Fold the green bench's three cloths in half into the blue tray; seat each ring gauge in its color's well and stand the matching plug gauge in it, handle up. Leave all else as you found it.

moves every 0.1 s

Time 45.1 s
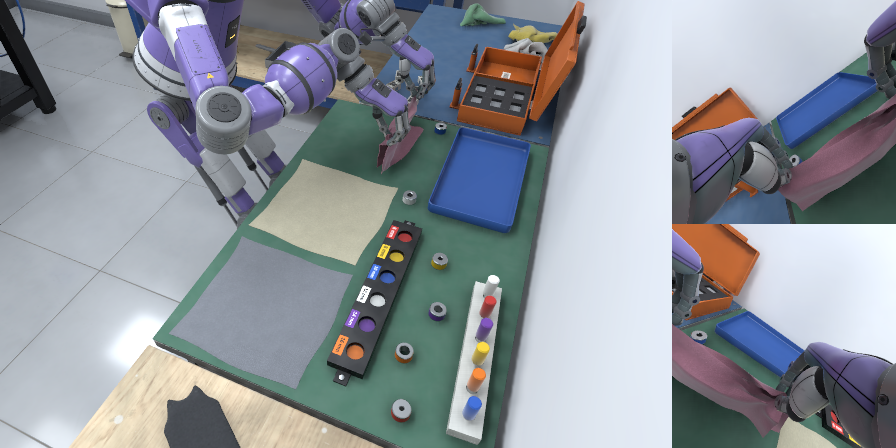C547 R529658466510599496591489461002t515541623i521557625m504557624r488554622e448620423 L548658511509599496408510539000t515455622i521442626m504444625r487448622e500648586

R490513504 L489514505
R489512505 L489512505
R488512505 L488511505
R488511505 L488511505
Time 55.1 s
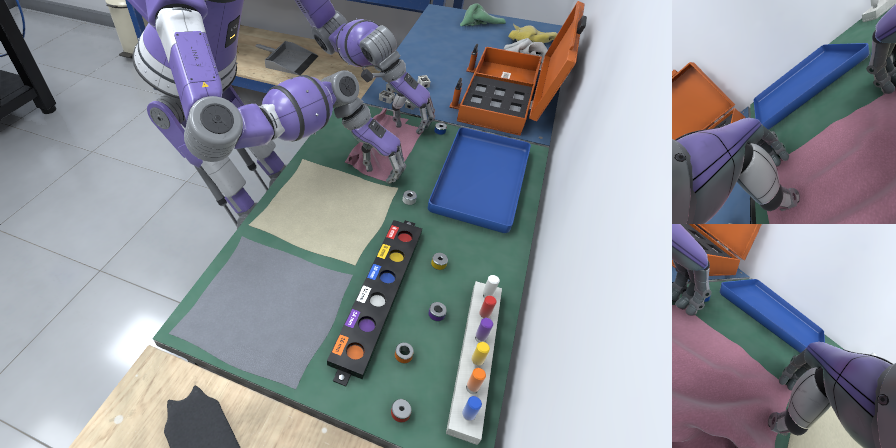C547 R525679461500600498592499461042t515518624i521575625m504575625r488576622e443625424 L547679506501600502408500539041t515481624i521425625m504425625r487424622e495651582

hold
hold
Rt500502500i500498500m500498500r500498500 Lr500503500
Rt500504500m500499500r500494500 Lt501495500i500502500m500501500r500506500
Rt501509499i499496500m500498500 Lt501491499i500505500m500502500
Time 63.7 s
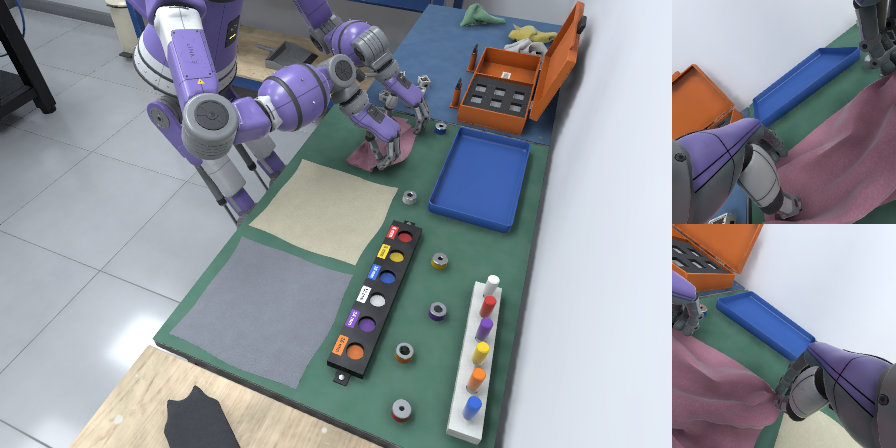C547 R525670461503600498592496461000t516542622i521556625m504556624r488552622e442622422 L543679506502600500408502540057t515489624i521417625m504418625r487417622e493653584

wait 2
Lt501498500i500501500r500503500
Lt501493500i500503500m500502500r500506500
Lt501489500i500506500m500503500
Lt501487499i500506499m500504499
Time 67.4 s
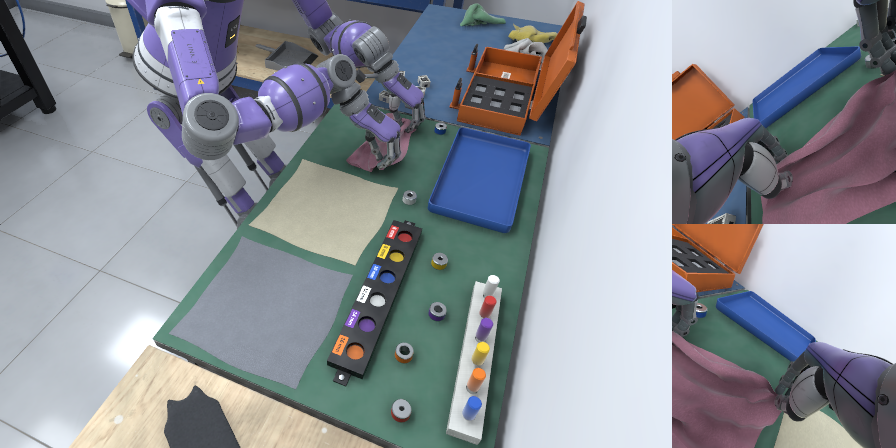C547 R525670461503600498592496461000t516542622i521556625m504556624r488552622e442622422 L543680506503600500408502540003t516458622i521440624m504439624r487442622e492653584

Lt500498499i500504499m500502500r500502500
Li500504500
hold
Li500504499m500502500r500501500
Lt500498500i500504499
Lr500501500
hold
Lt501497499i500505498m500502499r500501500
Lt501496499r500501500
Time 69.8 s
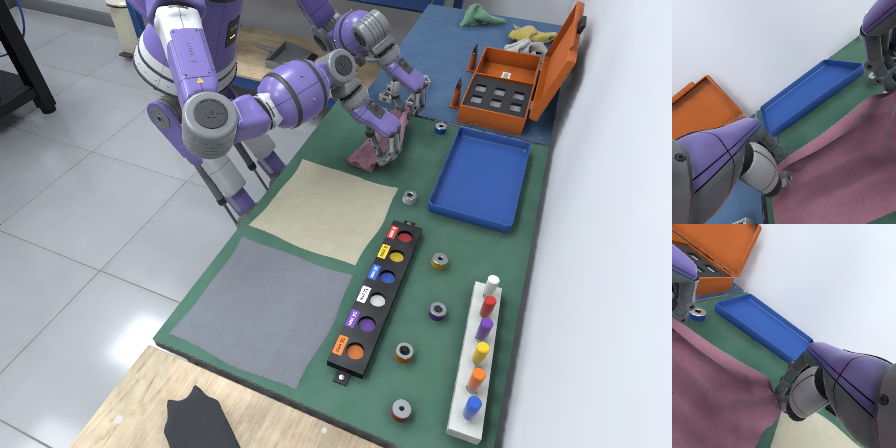C547 R525667461503600498592496461000t516542622i521556625m504556624r488552622e442621422 L543669507503600499408503540000t516458622i521443625m504442625r487446622e495652582

R500491500 L501485500
R500487500499500498500 L501483500499500498500m500503499r500501500
R500485500499500497500 L500483500499500497500e507496500
R499484500499500497500 L500483500499500497500
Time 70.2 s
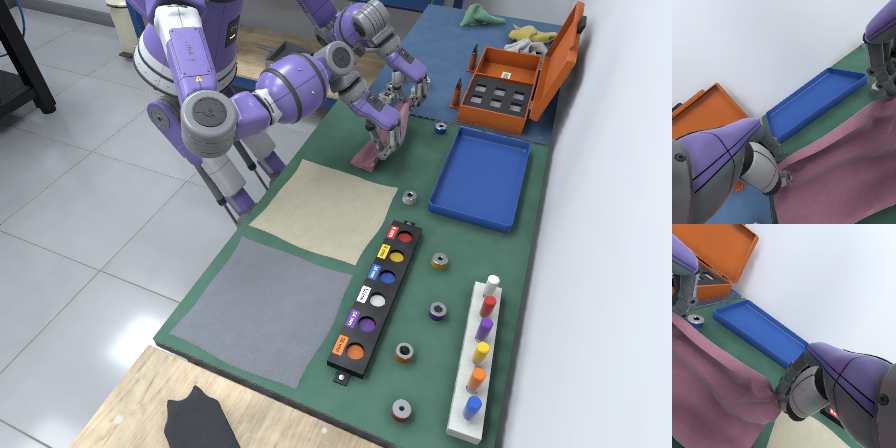C547 R525662461506600497592493461000t516542622i521556625m504556624r488552622e442620421 L544662506506600497408507539000t515458623i521443625m504442625r487447622e497650581

R499483500499500497500 L500483501499500497500i500506498
R500483500499500498500 L500483500499500498500
R500483500499500497500 L501482500499500497500
R500484500499500497500 L501482500499500497500
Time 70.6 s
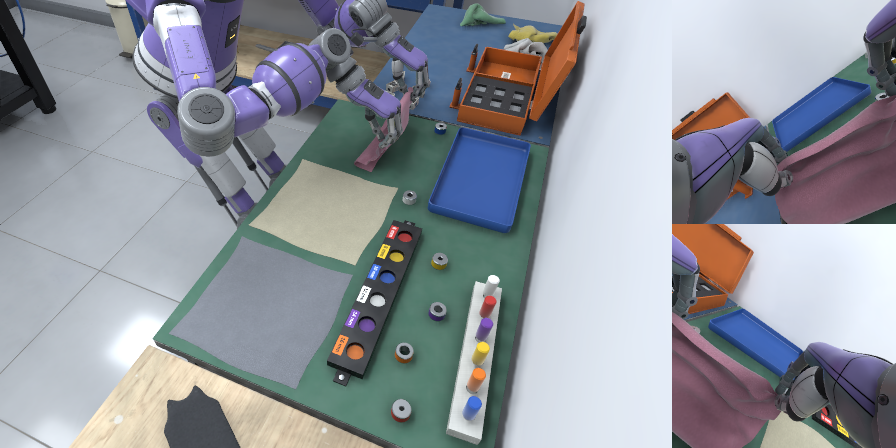C547 R525654461511599496591489461000t516542622i521556625m504556624r488552622e442618420 L544655507510599496409511539000t515458623i521443625m504443625r487447622e500649581

R500484500499500497500 L500482501499500497500
R500484500498500498500e503492497 L500483501499500497500
R500483500498500497500 L501482500498500497500
R501482500498500497500 L502482499498500497500
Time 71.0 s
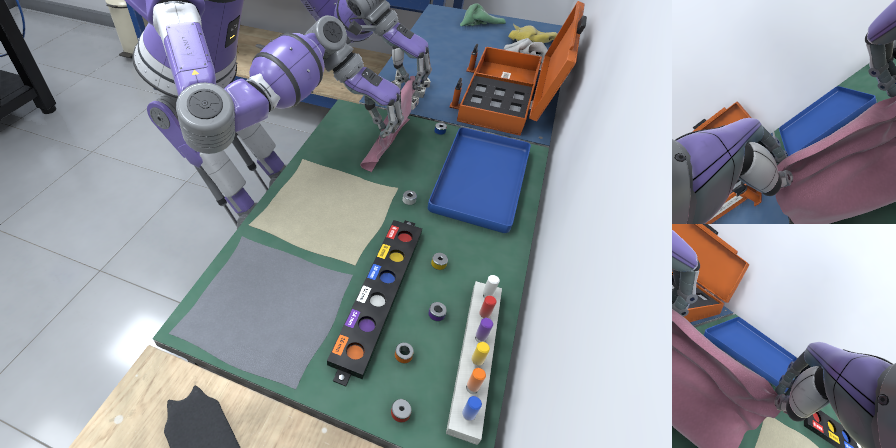C547 R525647461515599494591484461000t516542622i521556625m504556624r488552622e443615419 L545647507515599494409516539000t515458623i521443625m504443625r487447622e502648579

R502482499499500497500 L502482499499500497500
R504480499499500496500 L503480499499500496500
R504480498498500496500 L504479498498500496500
R505479498498500495500 L505479498498500496500
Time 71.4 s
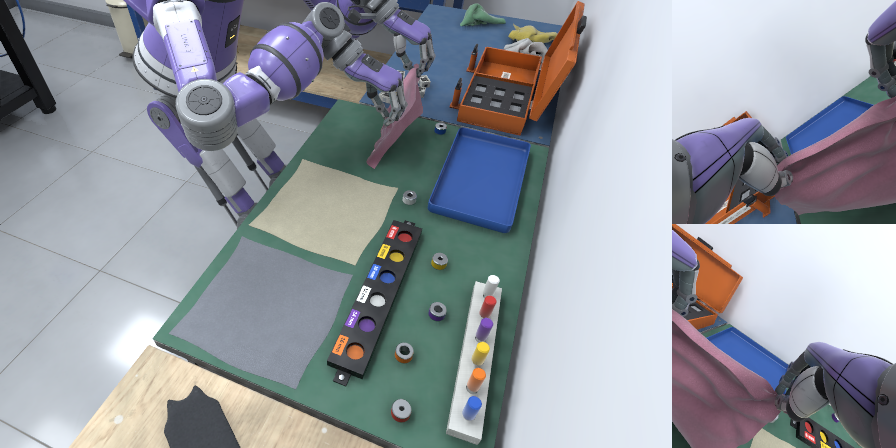C547 R527639460520598492590478462000t516542622i521556625m504556624r488552622e444613418 L546639506520598491410522539000t515458623i521443625m504443625r487447622e505646577

R505480498498500495500 L505480498498500496500
R505480498498500496500 L505480498498500495500
R505479498498500496500 L505480498498500495500
R505479498498500496500e504490498 L505480498498500496500e511491496
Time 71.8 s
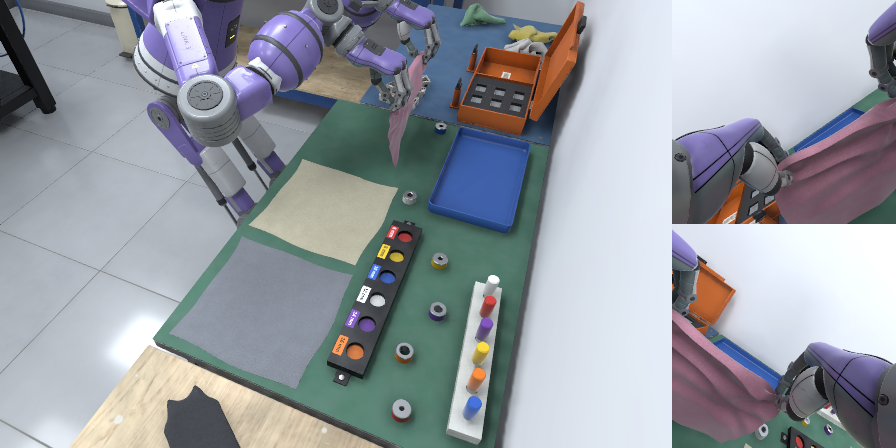C547 R529630459526596489588471462000t516542622i521556625m504556624r488552622e446611418 L548631505527596489412529538000t515458623i521443625m504443625r487447622e508643574

R504480498498500495500 L505479498498500496500
R504480498498500495500 L505479498498500495500
R504482498499500496500 L504482499498500496500
R504485498499500497500 L503485499499500497500
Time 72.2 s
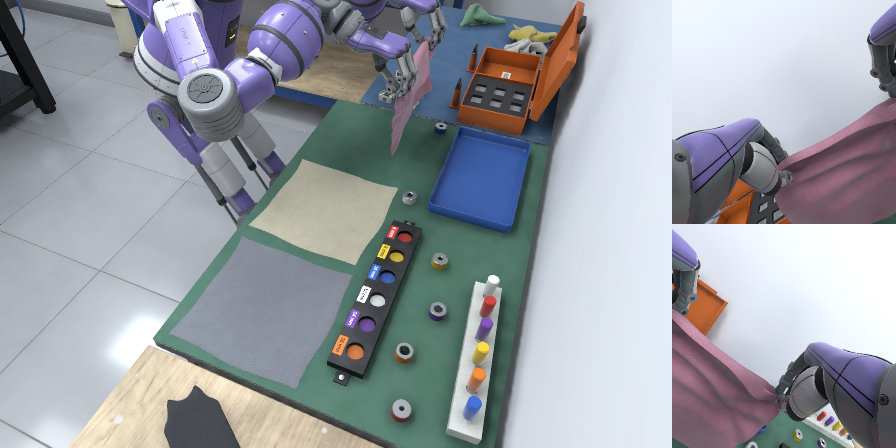C547 R531623458532594487586465463000t516542622i521556625m504556624r488552622e447608417 L550623504532594486414535537000t515458623i521443625m504443625r487447622e512640573

R503490499499500498500 L502490499499500498500
R502494500 L502494499
hold
R500499500 L500499500500500499500
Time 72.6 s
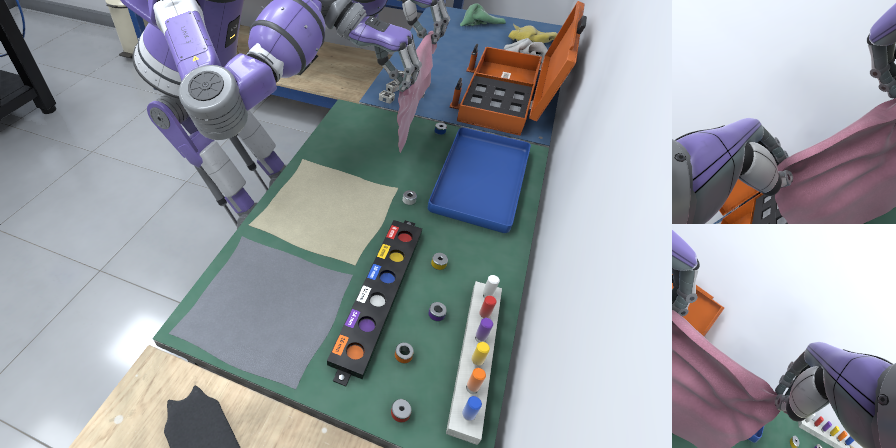C547 R532619458534593486585463463000t516542622i521556625m504556624r488552622e448607418 L551619504534593485415537537000t515458623i521443625m504443625r487447622e513638571

hold
L500500500500500500500
hold
hold
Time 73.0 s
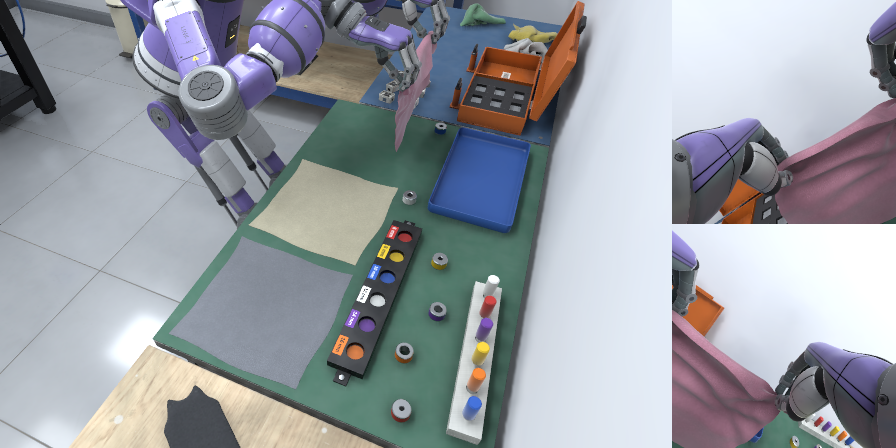C547 R532619458534593486585463463000t516542622i521556625m504556624r488552622e448607417 L551619504534593485415538537000t515458623i521443625m504443625r487447622e513638572

hold
hold
hold
B502499500
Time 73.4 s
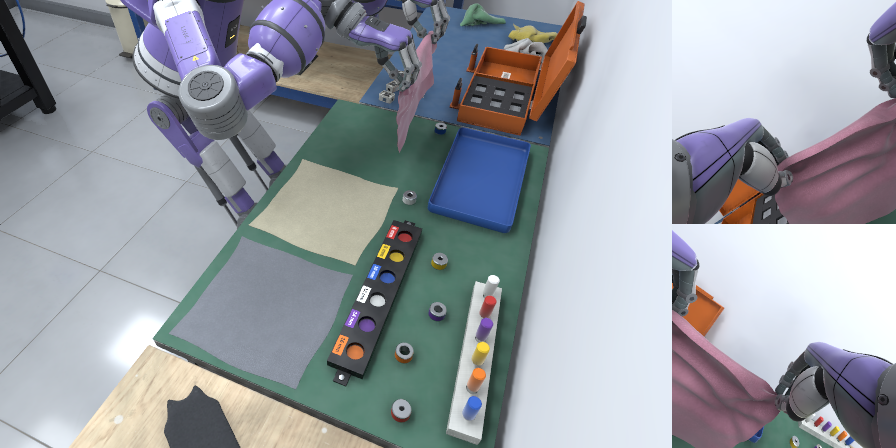C547 R532619458534593486585463463000t516542622i521556625m504556624r488552622e448607417 L551619504534593485415537537000t515458623i521443625m504443625r487447622e513638572

B503499500
B504498500
B505498500
B506498500
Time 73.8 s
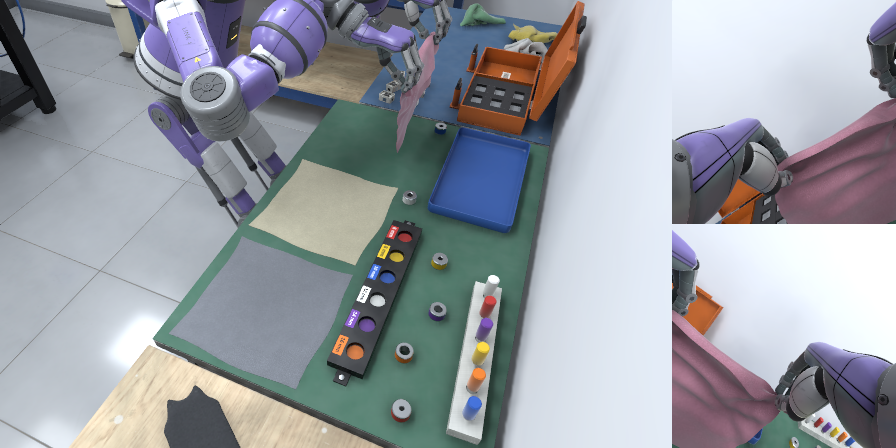C547 R533619457534593486585463464000t516542622i521556625m504556624r488552622e449607416 L553619503534593485415538537000t515458623i521443625m504443625r487447622e514638570

B506498500
B507497500
B507497500
B508496500
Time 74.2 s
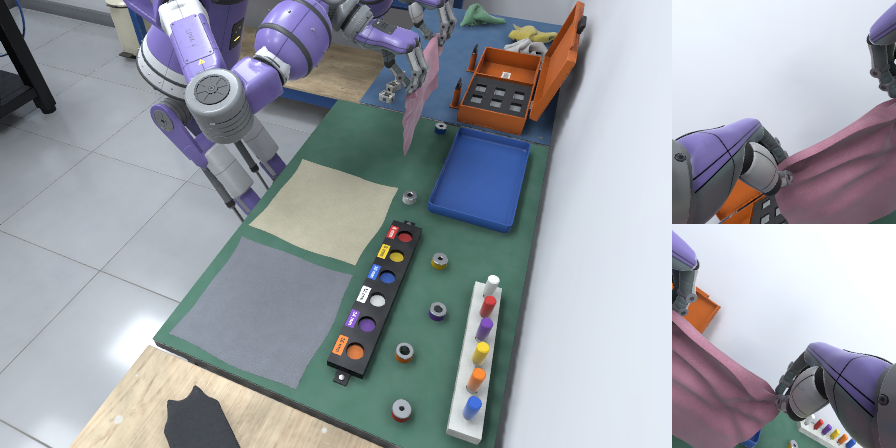C547 R535619454534593486585463463000t516542622i521556625m504556624r488552622e452607414 L555619501534593485415537537000t515458623i521443625m504443625r487447622e516638568

B509496500
B510496500
B510496500
B510496500
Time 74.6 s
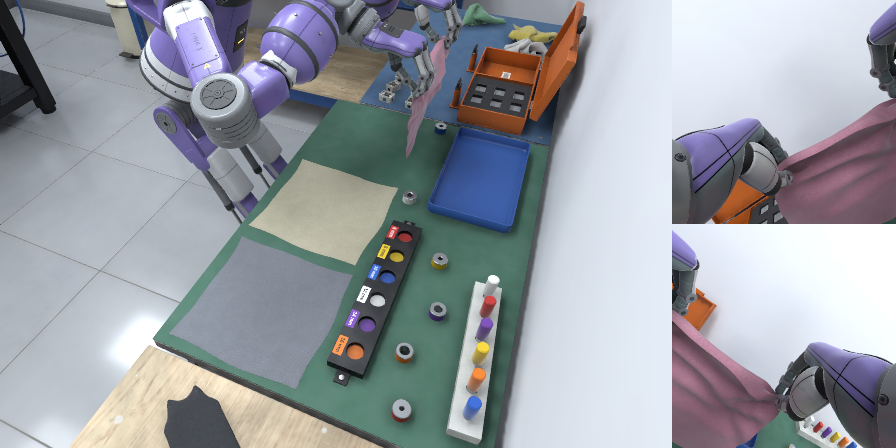C547 R538619451534593486585463463000t516542622i521556625m504556624r488552622e455607411 L558619498534593485415537537000t515458623i521443625m504443625r487447622e519638565

B510496500
B510496500
B510496500
B510496499
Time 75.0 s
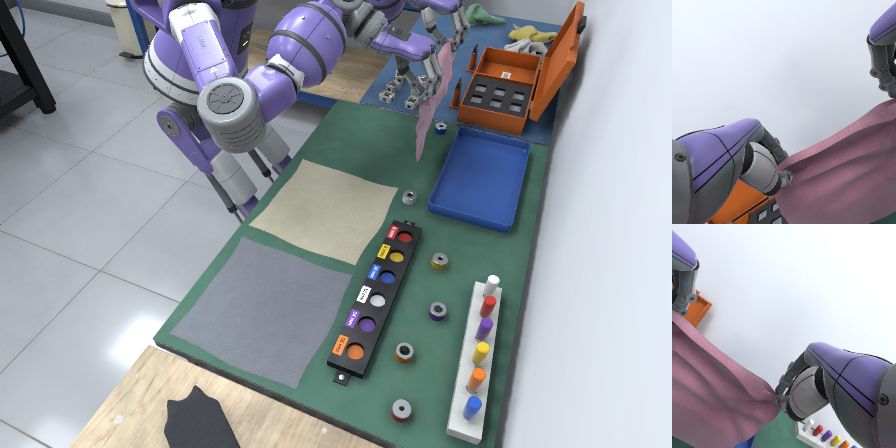C547 R541619448534593486585463463000t516542622i521556625m504556624r488552622e458607408 L561619494534593485415537537000t515458623i521443625m504443625r487447622e523638562

B510496499
B510496500
B510496500
B509496500
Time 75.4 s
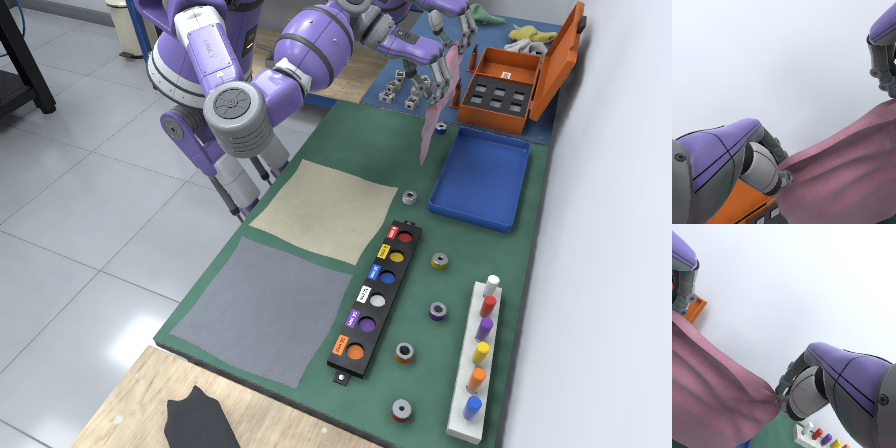C547 R544619445534593486585463463000t516542622i521556625m504556624r488552622e461607405 L564619491534593485415537537000t515458623i521443625m504443625r487447622e526638559

B508497500
B507497500
B507497500
B506497500
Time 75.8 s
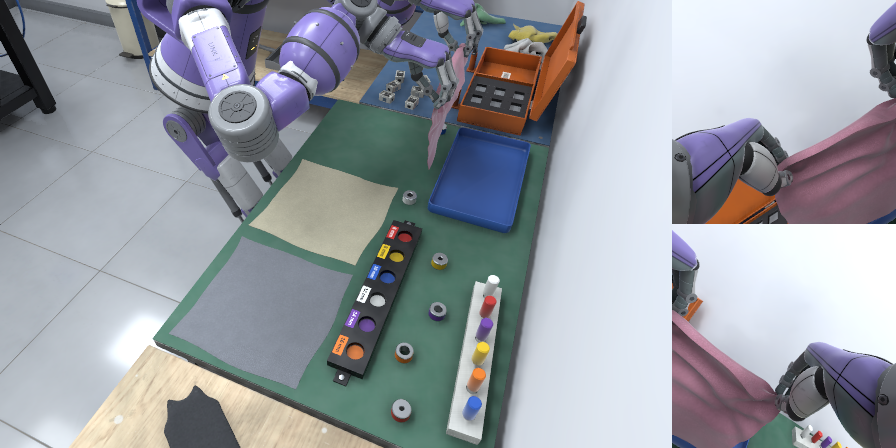C547 R547619443534593486585463463000t516542622i521556625m504556624r488552622e463607402 L566619489534593485415537537000t515458623i521443625m504443625r487447622e528638556

B505498500
B504498500
B504499500
hold
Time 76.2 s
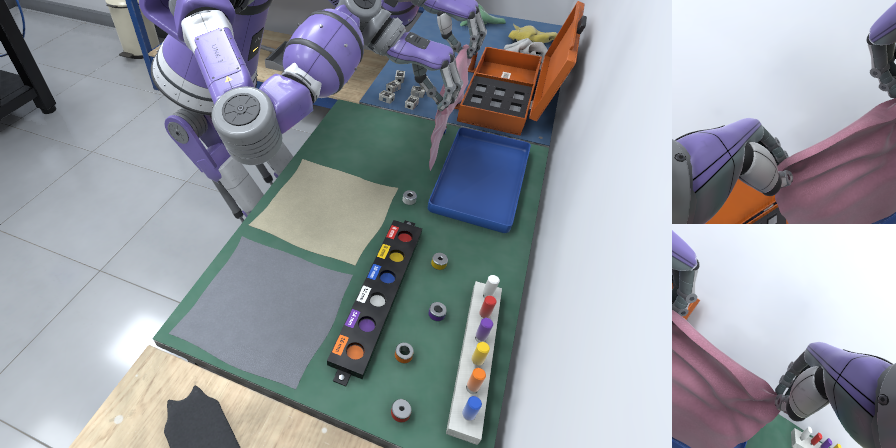C547 R548619441534593486585463463000t516542622i521556625m504556624r488552622e465607401 L568619487534593485415537537000t515458623i521443625m504443625r487447622e530638555

B502500500
hold
hold
hold
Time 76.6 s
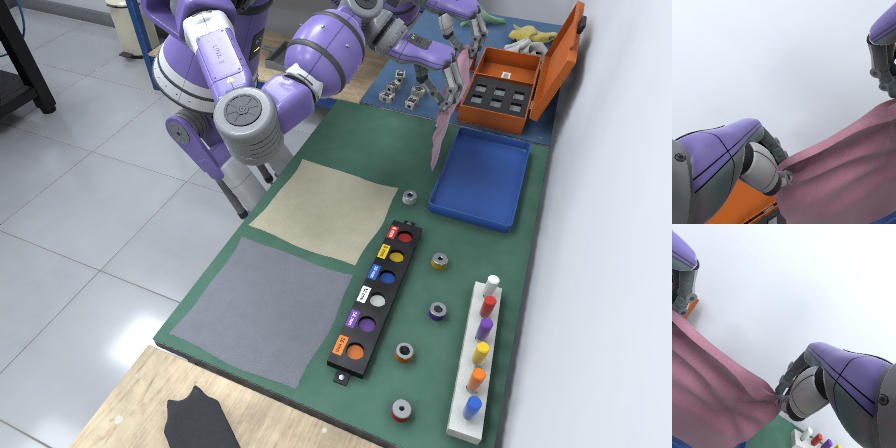C547 R549619441534593486585463463000t516542622i521556625m504556624r488552622e465607400 L568619487534593485415537537000t515458623i521443625m504443625r487447622e530638554

hold
hold
hold
hold
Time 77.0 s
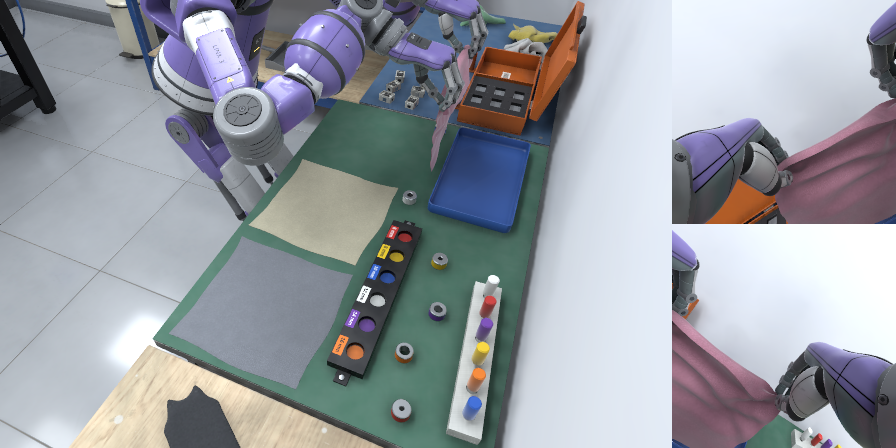C547 R549619441534593486585463463000t516542622i521556625m504556624r488552622e465607400 L568619487534593485415537537000t515458623i521443625m504443625r487447622e530638554

hold
hold
hold
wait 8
R502500499 L502501499
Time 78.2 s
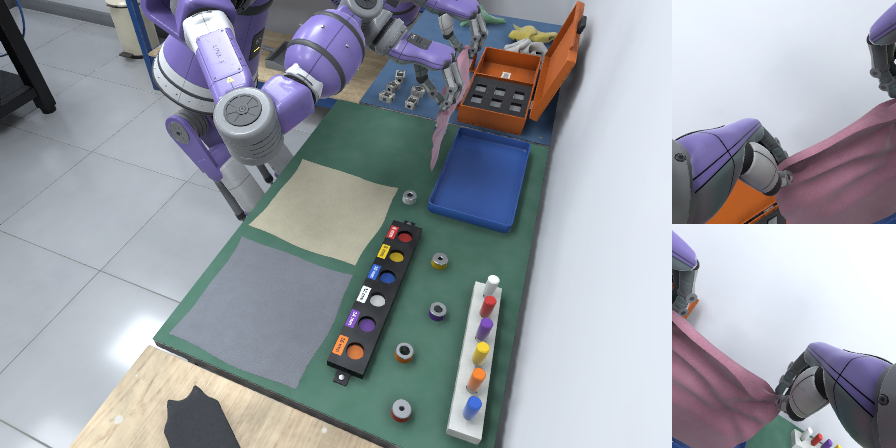C547 R549619441534593486585463463000t516542622i521556625m504556624r488552622e465607400 L568619487534593485415537537000t515458623i521443625m504443625r487447622e530638554

R505501498 L505502498
R510502496 L510504496
R515503494500500501500 L515506494500500501500
R519504493 L519509492
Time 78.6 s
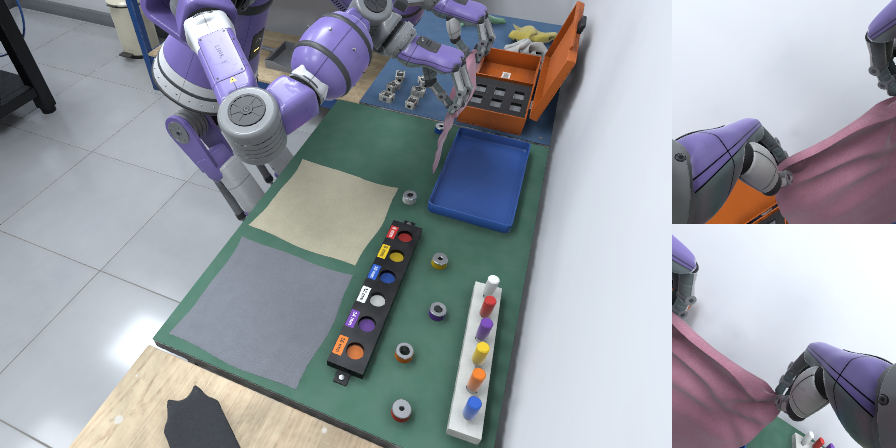C547 R553620439534593486586463463000t516542622i521556625m504556624r488552622e467607401 L572621485534593485415537537000t515458623i521443625m504443625r487447622e530638554

R521504492501500501500 L521510491500500501500
R522505492501500501500 L522510491501500501500
R521504491 L521509492
R521504491500500501500 L521509491500500501500
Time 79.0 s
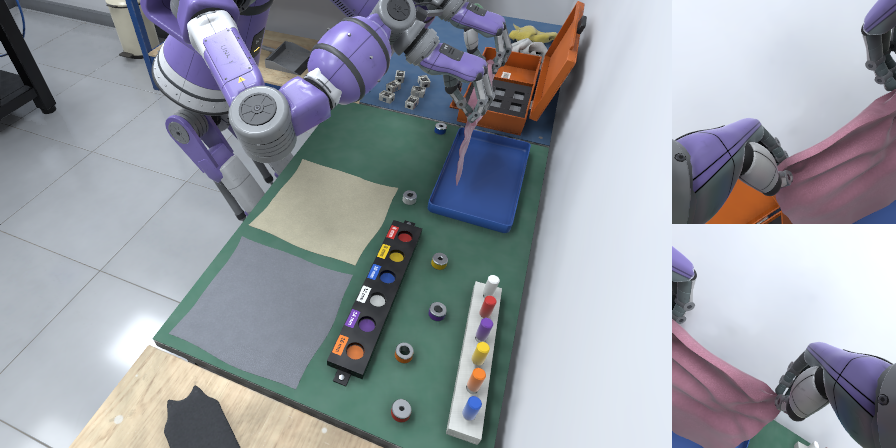C547 R563622435532594487586465463000t516542622i521556625m504556624r488552622e470608403 L582625481532594487414535537000t515458623i521443625m504443625r487447622e531637553

R522504492 L522509491
R522504492e510497504 L522509491500500501500
R522504492500500500500 L521510491
R522504491501500501500 L521510491500500501500
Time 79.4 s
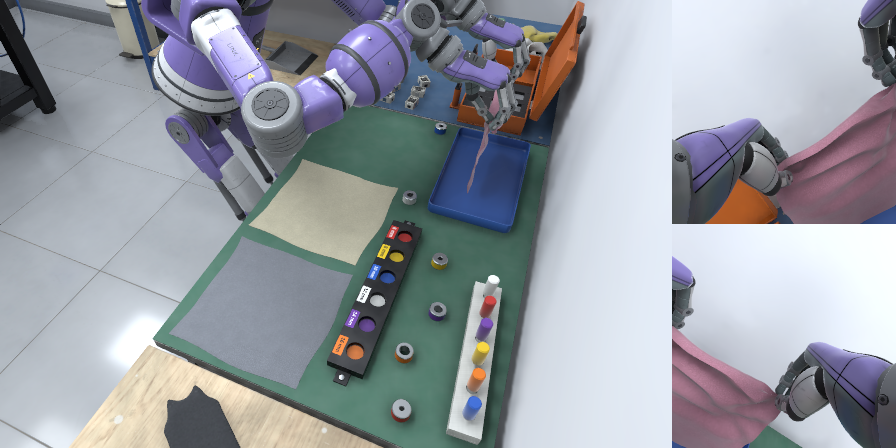C547 R572624432530594487587467463000t516542622i521556625m504556624r488552622e475607405 L591629477530594487413533537000t515458623i521443625m504443625r487447622e532636550

R521504491 L521509491
R521503491 L522509491500500500500
R521504492500500500500 L521510491501500501500
R520504493500500501500 L520509492
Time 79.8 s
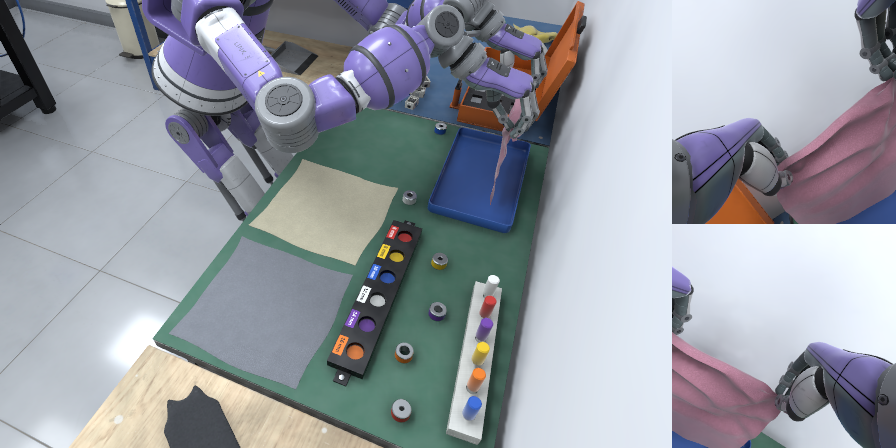C547 R581625428529595488587468463000t516542622i521556625m504556624r488552622e480607408 L600633474528595488413531537000t515458623i521443625m504443625r487447622e534633547

R517504494 L516507493e505492496
R512502495 L512505495e506492500
R507501497 L507503498e505494502
hold
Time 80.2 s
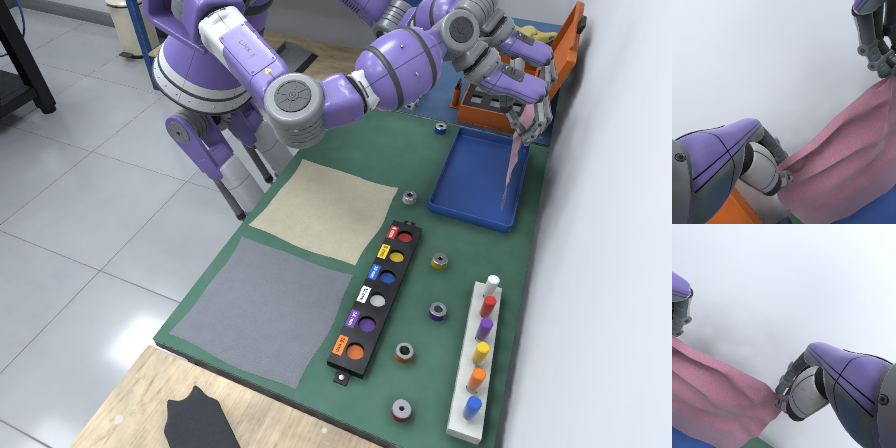C547 R585626426529595488587469463000t516542622i521556625m504556624r488552622e483606411 L605635472529595488413531537000t515458623i521443625m504443625r487447622e536630546

L501500500
hold
hold
hold
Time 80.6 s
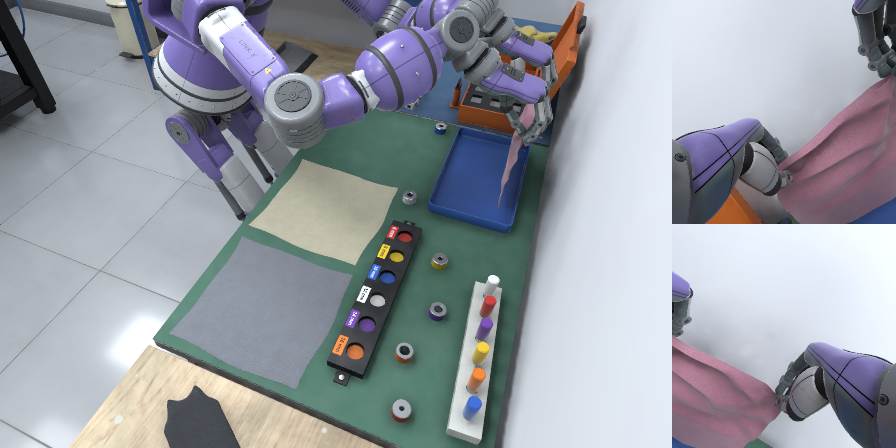C547 R585626427529595488587469463000t516542622i521556625m504556624r488552622e483606411 L605635472529595488413531537000t515458623i521443625m504443625r487447622e536630546

hold
hold
hold
hold
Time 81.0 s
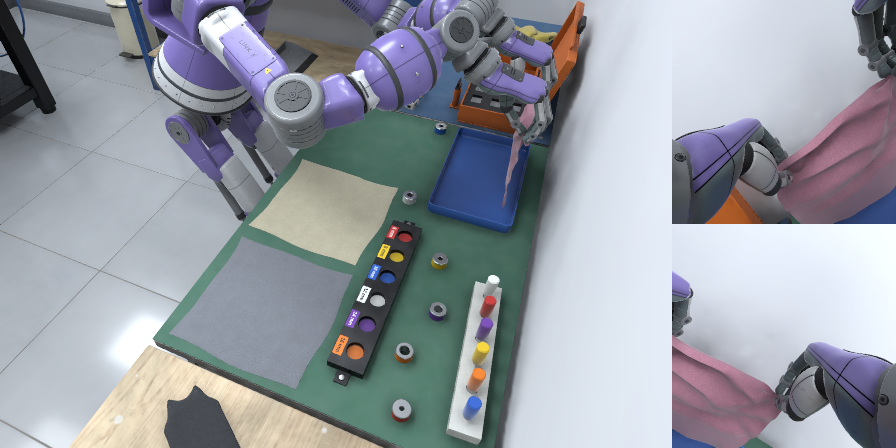C547 R585626427529595488587469463000t516542622i521556625m504556624r488552622e483606411 L605635472529595488413531537000t515458623i521443625m504443625r487447622e536630546

hold
R500500499
R501501499 L500502499500500501500
R501503499501500501500 L501505498
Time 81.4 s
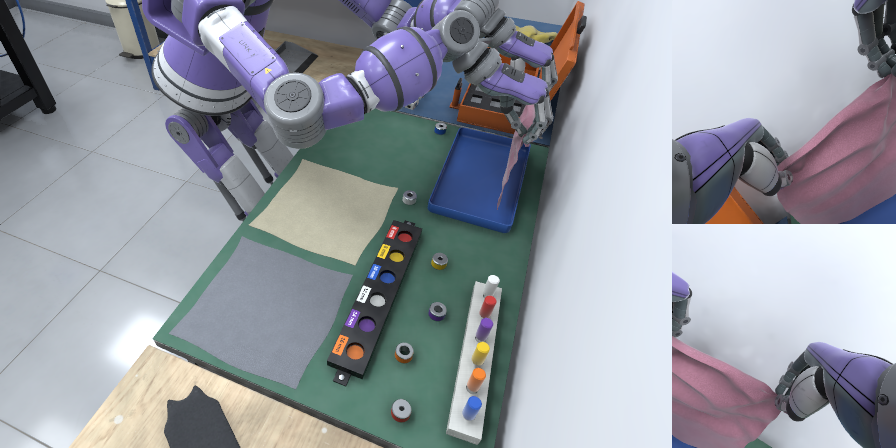C547 R586627426529595488587469463000t516542622i521556625m504556624r488552622e483606411 L605636472528595488412531537000t515458623i521443625m504443625r487447622e536630546

R502505499 L502507498
R502507498 L502509498
R502508498 L502509498
R502507498 L502510498
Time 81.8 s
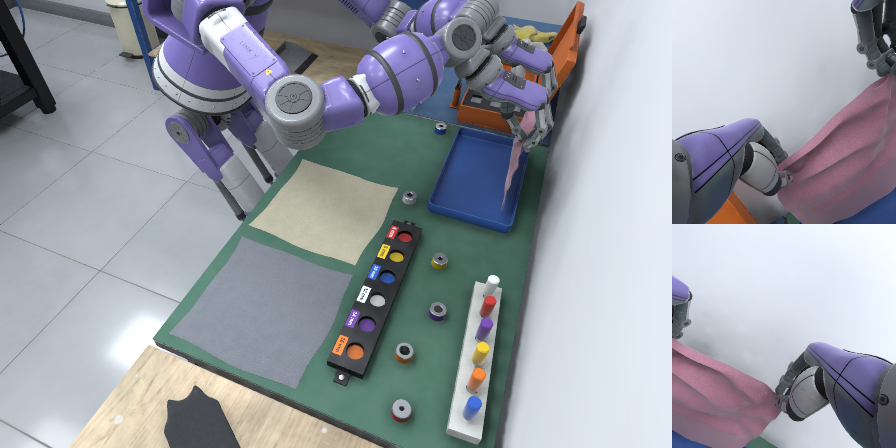C547 R586630426528595489588470463000t516542622i521556625m504556624r488552622e483607411 L606639471528595488412530537000t515458623i521443625m504443625r487447622e536631546

R502507498500500501500 L502510498501500501500
R501507498 L501510498e501499501
R500507499 L499508499e502498504
R496507500 L497508501500500501500e500501505
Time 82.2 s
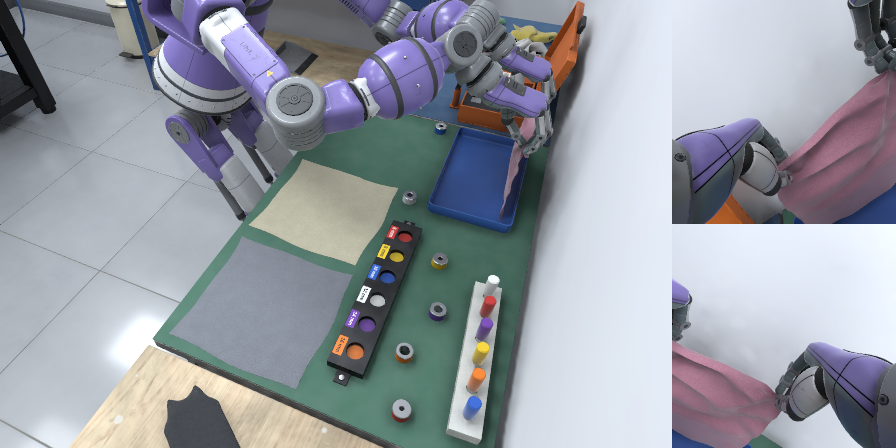C547 R587632425527596489588471463000t516542622i521556625m504556624r488552622e483608412 L606643470527596489412529538000t515458623i521443625m504443625r487447622e536631546

R493506502501500501500 L494507503
R490506504 L490508504500500501500
R489506505501500502500 L488508505501500501500
R487510506 L487510506501500502500
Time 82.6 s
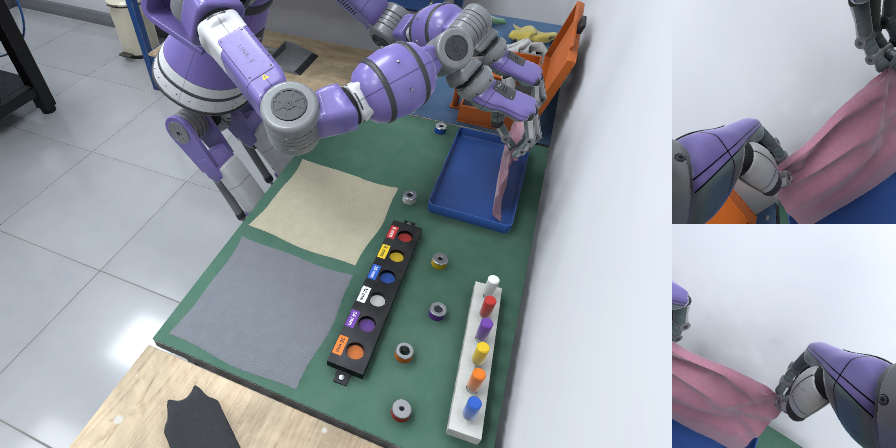C547 R582635427525596490589473462000t516542622i521556625m504556624r488552622e481610410 L602647472525596489412527538000t515458623i521443625m504443625r487447622e534633548

R485512506501500502500e491503495 L485512506501500502500
R484514507501500502500 L484514507501500502500
R484515507501500503500 L484515507501500503500
R485515507501500503500 L485514506501500503500
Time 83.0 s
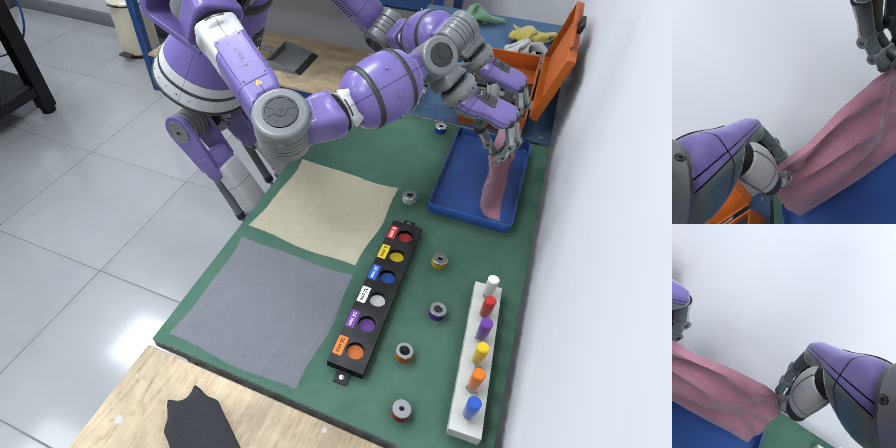C547 R576641430522597491589476462000t516542622i521556625m504556624r488552622e477612409 L595653475522597490411524538000t515458623i521443625m504443625r487447622e531637552

R486514506501500503500 L486514506501500503500
R486515506501500503500 L486515506502500503500
R486515505501500503500 L486516506502500503500
R486516506502500503500 L486516505501500503500t501494498
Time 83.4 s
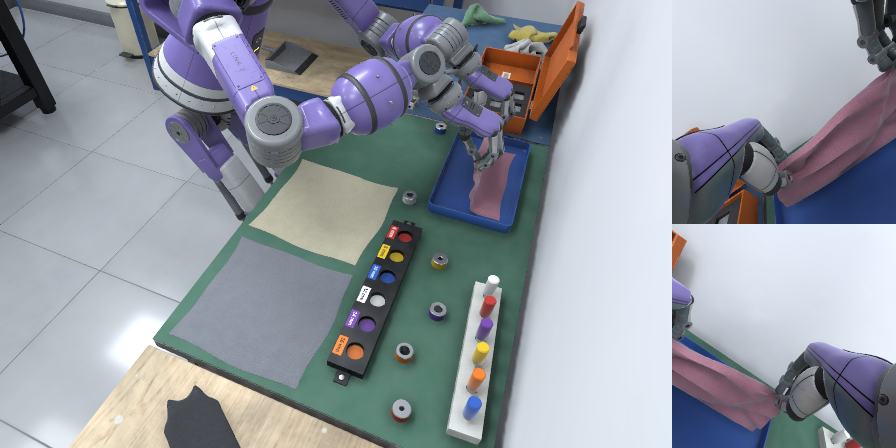C547 R569647432518598492590480461000t516542622i521556625m504556624r488552622e473615408 L589659477518598492410520539000t515458623i521443625m504443625r487447622e528641555

R487516506502500503500 L487515505501500503500
R488516506501500504500 L489515505501500503500
R488515505501500504500 L489515505502500504500
R488515505501500503500 L490514505
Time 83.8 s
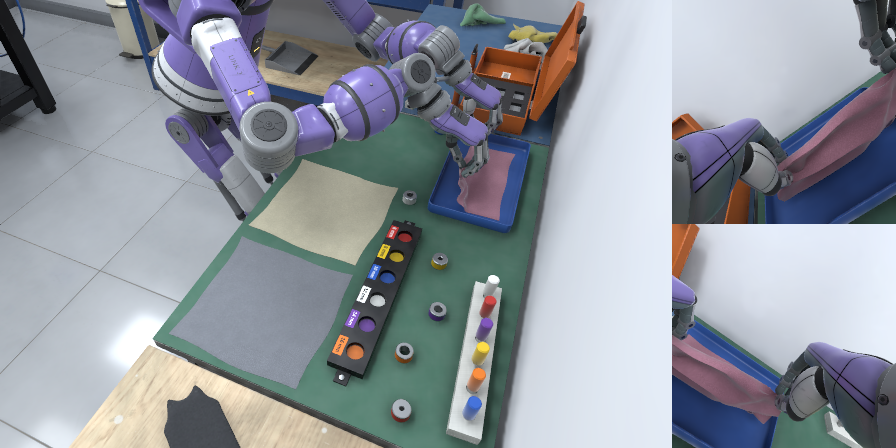C547 R565653434514599494591485461000t516542622i521556625m504556624r488552622e471617408 L584665479514599494409515539000t516458623i521443625m504443625r487447622e524644557

R490514504501500502500e494502498 L492512504501500503500
R493509503501500502500 L495509502
R496505502 L497505501501500501500
R498503501 L498503501
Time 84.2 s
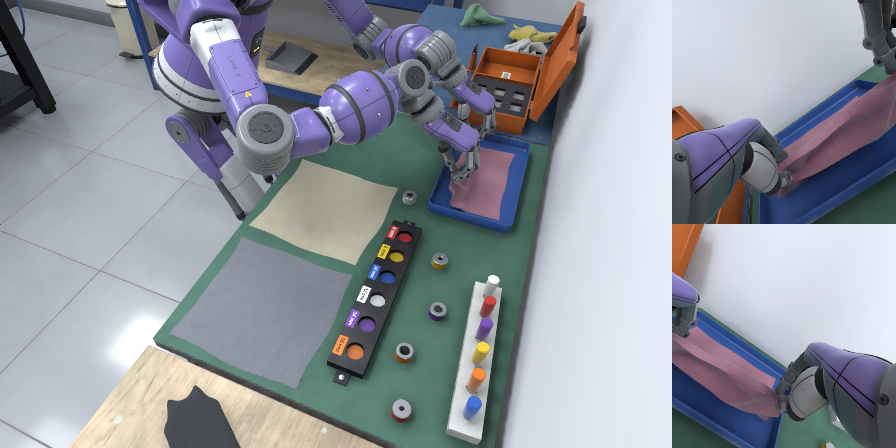C547 R561658436511599495591488461000t516542622i521556625m504556624r488552622e469618407 L582669480511599495409512539000t516458623i521443625m504443625r487447622e523645558

hold
hold
hold
R501502499 L501500500
R502504499 L501501500500500501500
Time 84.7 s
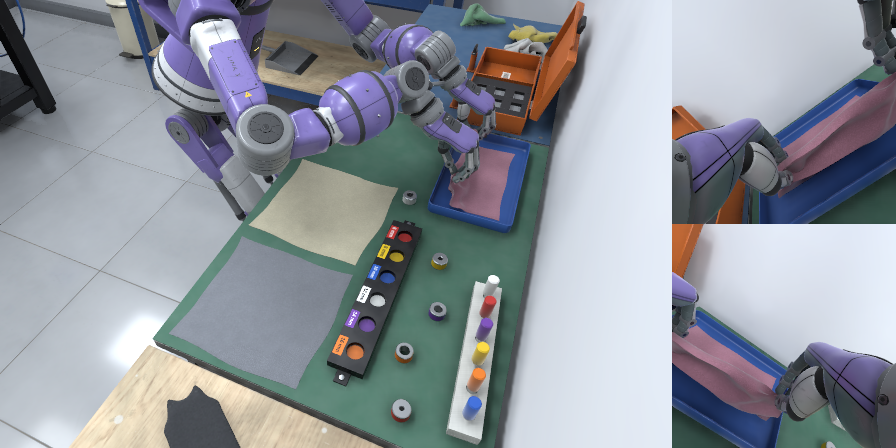C547 R561658435511599495591488461000t516542622i521556625m504556624r488552622e469618407 L582669480511599495409512539000t516458623i521443625m504443625r487447622e523645558

R503507499501500501500 L502502499
R505511499501500502500 L504502499500500501500
R507514498501500502500 L505503498501500502500e506496498
R509515497 L506503498501500502500
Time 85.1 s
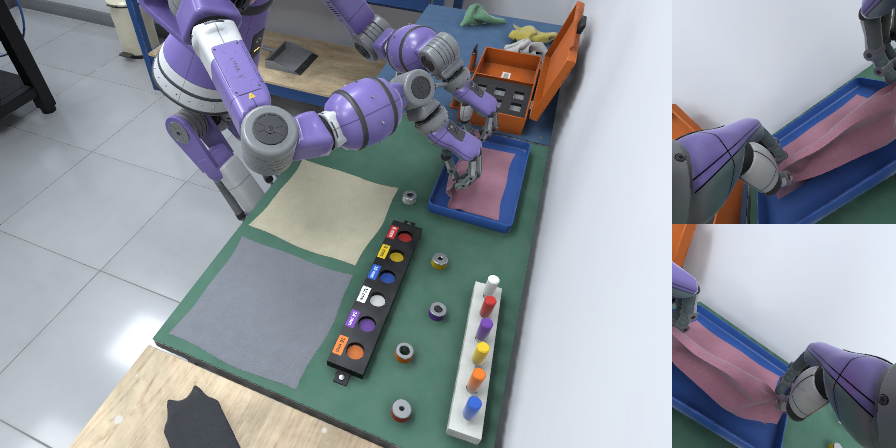C547 R564663435509600496592491461000t516542622i521556625m504556624r488552622e470620409 L583670480509600496408510539000t516458623i521443625m504443625r487447622e524644557

R512515495501500501500 L507504498501500502500
R514514494501500501500 L507504497
R514514494500500501500 L507504496500500501500
R514513494500500501500 L507505497500500501500
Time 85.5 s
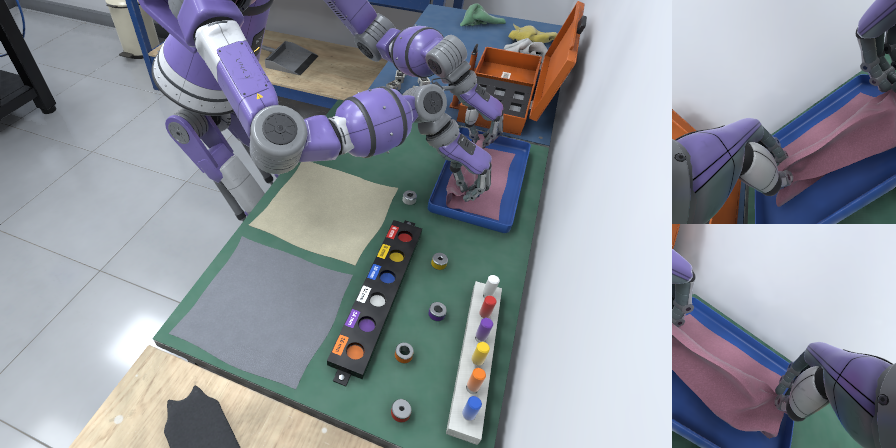C547 R568669433507600497592492461000t516542622i521556625m504556624r488552622e474621412 L586671479507600497408508539000t516458623i521443625m504443625r487447622e525643555

R514512494500500501500 L505505498501500501500
R512511495500500501500 L503506499
R509511496500500501500 L501506499500500501500
R507509497501500501500 L499506500
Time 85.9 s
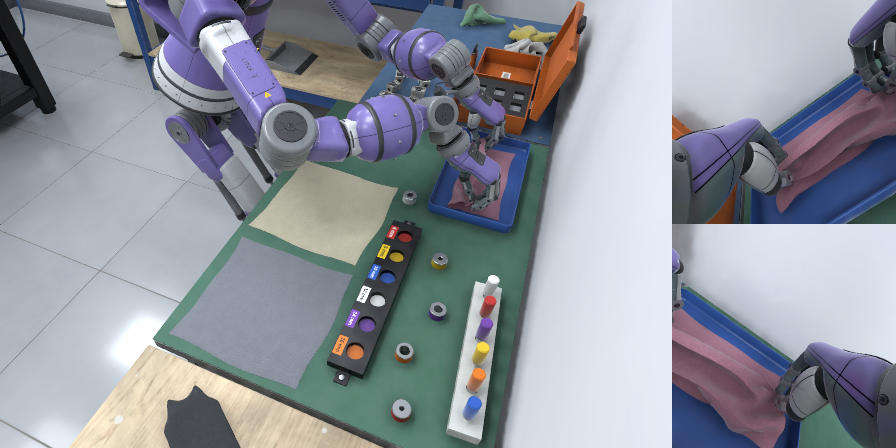C547 R573673431505600498592494461000t516542622i521556625m504556624r488552622e477622415 L587674478505600498408506539000t516458623i521443625m504443625r487447622e526642554

R505508498 L498506501500500501500
R503507499 L497506501501500501500
R500507500500500501500 L496506502
R498506500 L496506502501500501500
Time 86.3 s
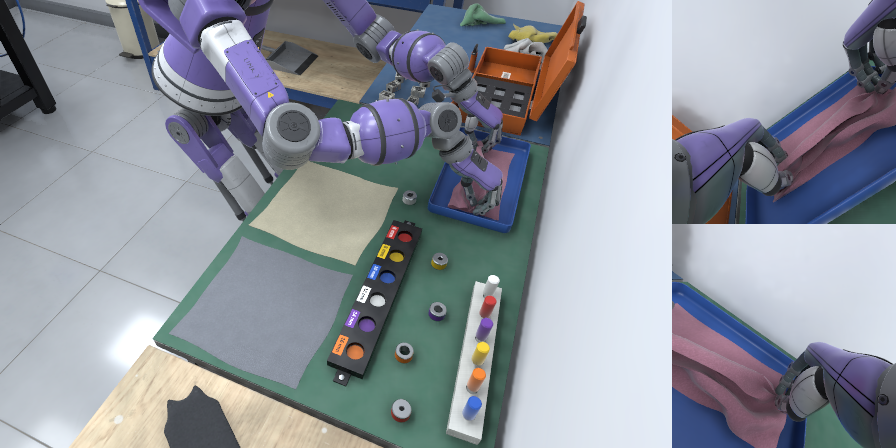C547 R575677430504600498592496461000t516542622i521556625m504556624r488552622e479623416 L586677479504600498408504539000t516458623i521443625m504443625r487447622e525643554

R498504500 L497505502
R499502500 L498503501500500501500
R500501500
hold
hold
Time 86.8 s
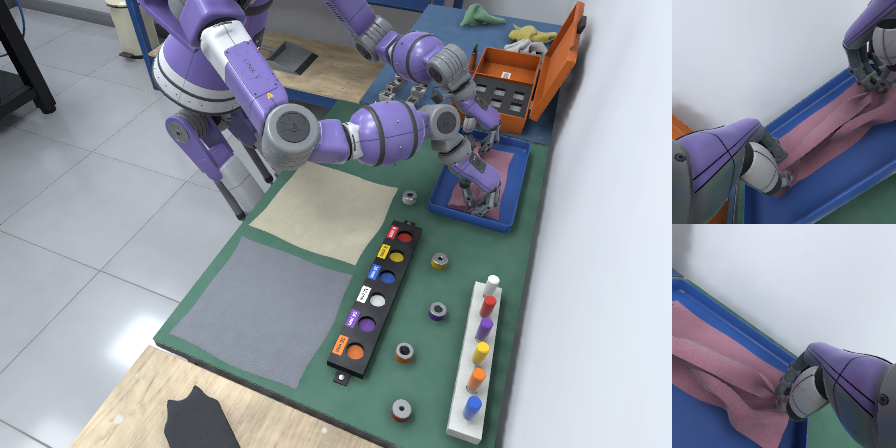C547 R574678430504600498592496461000t516542622i521556625m504556624r488552622e478623417 L585678479503600498408503539000t516458623i521443625m504443625r487447622e524644554

hold
R499498500 L500499500
R498495501e500495496 L500497500
R496489502 L499494500500500501500
R493484503 L497492501501500502500
